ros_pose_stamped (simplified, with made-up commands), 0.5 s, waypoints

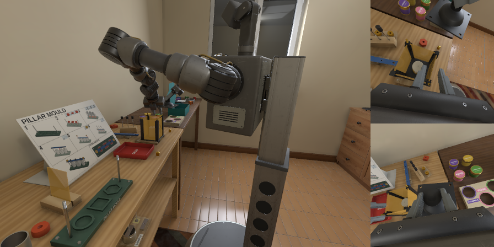R 590 -234 1044, 70 21 -68, 28 -96 0, 41. L 538 -53 986, 21 -59 -78, -91 -40 5, 30. Base. Camera -134 827 1267, 46 -84 -30, -87 -49 2
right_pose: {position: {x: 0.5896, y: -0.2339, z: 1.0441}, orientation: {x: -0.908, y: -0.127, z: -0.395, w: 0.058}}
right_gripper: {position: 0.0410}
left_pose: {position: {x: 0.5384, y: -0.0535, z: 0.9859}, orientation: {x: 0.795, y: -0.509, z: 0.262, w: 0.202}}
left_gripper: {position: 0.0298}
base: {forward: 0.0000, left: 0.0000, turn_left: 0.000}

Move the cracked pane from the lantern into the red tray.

right_pose: {position: {x: 0.5895, y: -0.2337, z: 1.0445}, orientation: {x: -0.908, y: -0.127, z: -0.396, w: 0.058}}
right_gripper: {position: 0.0012}
left_pose: {position: {x: 0.5407, y: -0.0753, z: 0.9790}, orientation: {x: 0.758, y: -0.546, z: 0.290, w: 0.209}}
